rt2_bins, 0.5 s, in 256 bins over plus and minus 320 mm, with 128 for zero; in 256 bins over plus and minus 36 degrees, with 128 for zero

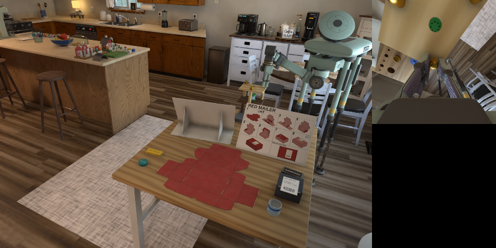R 679 -198 293, 0 -1 -100, -62 -78 0, 20. Base. Camera 2332 757 927, -59 -65 -48, -75 67 2

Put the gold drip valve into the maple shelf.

0 128 128 128 128 130 128 183 128 128 128
